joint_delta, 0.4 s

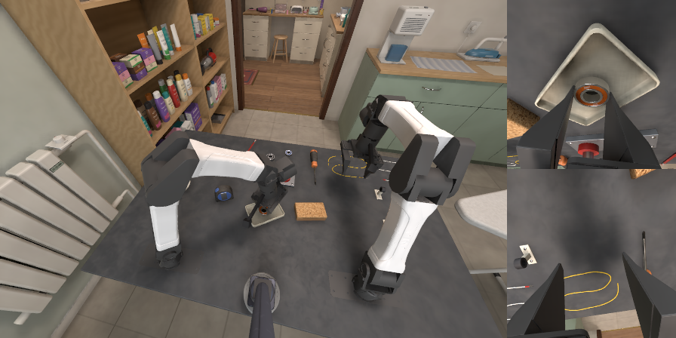R joints -1 27 70 85 88 2, 399 -297 127, -3 4 -100, 5 100 4, 75. L joints 54 17 108 42 95 20, 267 21 20, 21 -13 -97, 55 84 1, 41. Camera -82 11 643, 66 9 -75, 14 -99 0

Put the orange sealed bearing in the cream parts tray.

L500500503496500500513
